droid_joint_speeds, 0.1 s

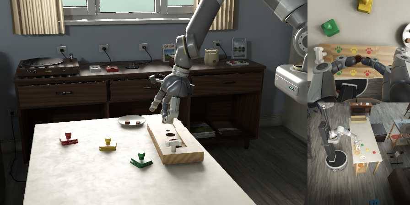R joints 48 45 51 124 110 -34 -27, 573 -22 102, 28 3 -96, 13 -99 1, 13, tips 0 -20 158, 30 110 169, 0 16 160, -30 105 171. Torso joints 779. Base. Camera 676 1216 563, -5 -95 -30, -100 5 0

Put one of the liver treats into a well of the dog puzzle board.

[-0.30, -0.01, -0.04, 0.25, -0.39, 0.10, 0.24, 1.00, 0.000, 0.000, 0.000, 0.000, 0.000, 0.000, 0.000, 0.000, 0.000, 0.000, 0.000, 0.000, -0.001, 0.000, 0.000, 0.00]
